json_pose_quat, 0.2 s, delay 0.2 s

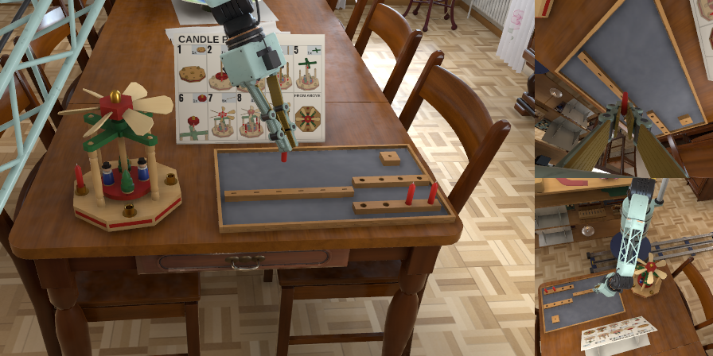R 719 -533 900, -34 -37 -86, 72 -69 2, 12. Base. Camera -358 -345 1544, 82 -11 -57, -11 -99 4
{"arm": {"position": [0.719, -0.533, 0.900], "rotation": [0.110, 0.888, 0.378, -0.237], "gripper": 0.012}, "base": [0.000, 0.000, 0.000]}

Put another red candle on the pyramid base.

{"arm": {"position": [0.769, -0.434, 0.898], "rotation": [0.087, 0.913, 0.312, -0.246], "gripper": 0.000}}
